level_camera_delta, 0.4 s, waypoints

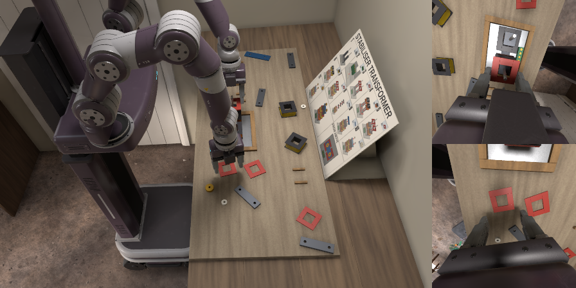R -43 933 652, -1 100 4, 97 1 23, 68. L -20 870 879, 0 98 -19, -100 0 0, 55. Base. Camera 1007, -7 78 62, 100 9 0

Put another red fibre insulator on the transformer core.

R500518500 L500507500497500500490 B500500500
